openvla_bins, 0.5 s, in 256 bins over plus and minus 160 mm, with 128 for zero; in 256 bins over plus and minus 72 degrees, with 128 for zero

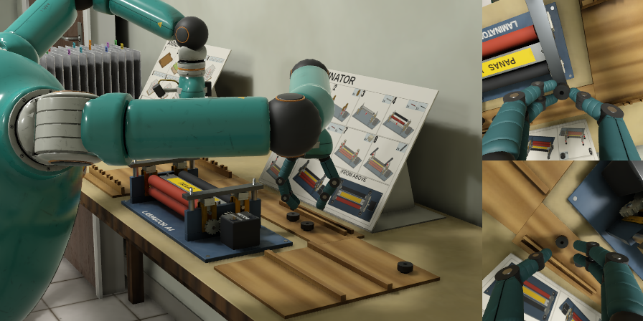R 126 77 1527, 0 97 24, -97 -6 24, 33, tips 0 -25 145, 12 24 147, -12 24 146. L -106 -39 1743, -1 97 24, -18 -24 95, 15, tips 0 17 145, 12 -17 146, -12 -14 145. Base. Camera 1308, 0 -97 -24

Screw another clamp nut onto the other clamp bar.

128 128 128 128 128 128 65 128 128 128 128 128 128 128 128 128 128 135 130 128 128 128 0 128 128 128 128 128 128 128 128 128 128 128 128
